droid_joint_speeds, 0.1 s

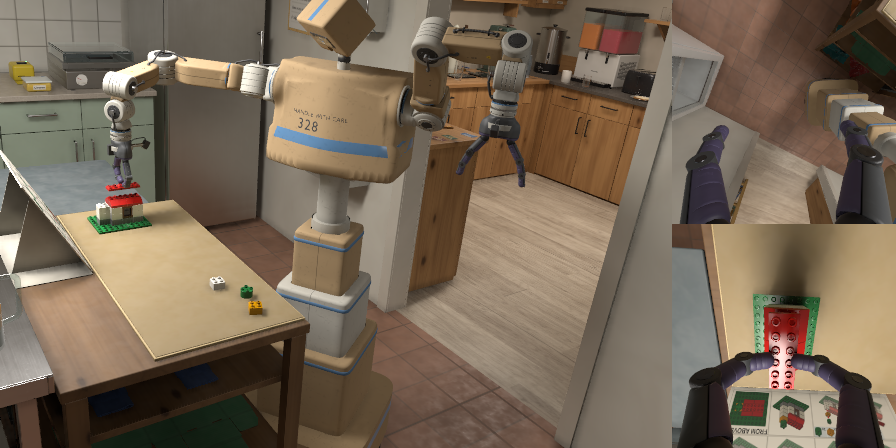R joints 106 77 -115 85 -81 4 40, 311 -570 129, 0 0 -100, 54 84 0, 17, tips 0 -18 131, 0 15 131. L joints 136 -1 94 93 84 46 -93, 301 502 381, 0 0 -100, 0 -100 0, 126, tips 0 75 146, 0 -74 147. Torso joints 597. Base. Camera 1809 656 831, -87 -31 -38, -37 93 9

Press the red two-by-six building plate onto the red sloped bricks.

[0.00, 0.02, 0.00, 0.00, 0.00, 0.00, -0.02, 0.98, 0.000, 0.000, 0.000, 0.000, 0.000, 0.000, 0.01, -0.02, -0.02, 0.04, 0.00, 0.00, -0.02, 0.00, 0.000, 0.000, 0.000, 0.000, 0.000, 0.000, 0.000, 0.000, 0.000, 0.00]
